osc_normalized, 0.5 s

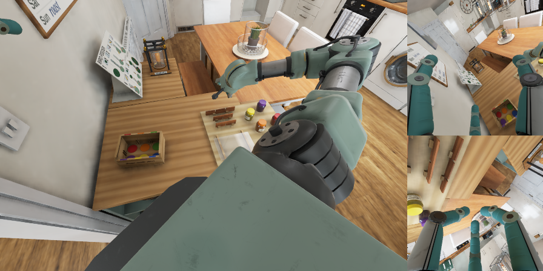R 425 -594 217, 51 -50 -70, 62 -36 70, 24, tips 0 -20 147, 17 10 146, -17 10 146. L 429 -95 659, 58 -77 -25, -81 -59 -6, 142, tips 0 82 147, 71 -41 147, -71 -41 147. Base. Head -47 54. Camera 74 -56 682, 40 -43 -81, -73 -68 0

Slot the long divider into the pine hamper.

[0.050, -0.016, -0.163, 0.353, 0.362, 0.008, 0.66, 0.000, 0.000, 0.000, 0.000, 0.000, 0.000, 0.000, 0.000, 0.000, 0.000, 0.000, 0.000, 0.000, 0.000, 0.000, -1.00, 0.000, 0.000, 0.000, 0.000, 0.000, 0.000, 0.000, 0.000, 0.000, 0.000, 0.000, 0.000, 0.000, 0.000]
